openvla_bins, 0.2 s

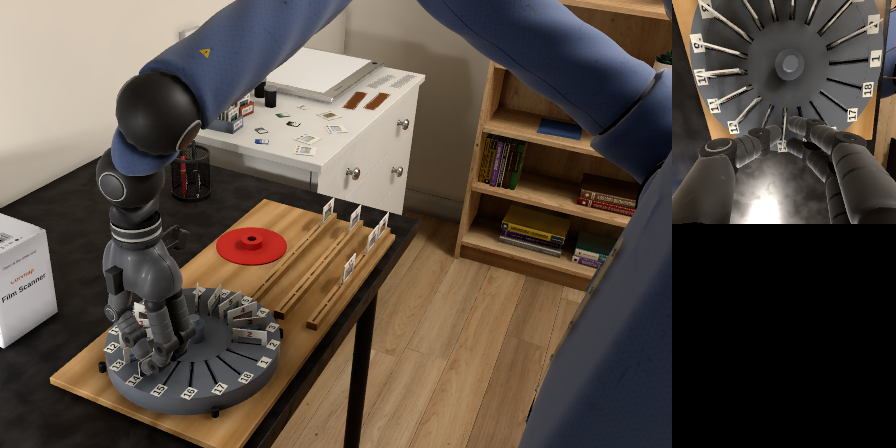R -252 172 931, -5 87 49, 84 30 -45, 7, tips 0 -15 176, 15 14 178, -15 14 178. Camera 700, 7 -87 -50

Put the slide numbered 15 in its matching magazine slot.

128 127 128 128 128 128 15 128 127 128 128 128 128 128 129 128
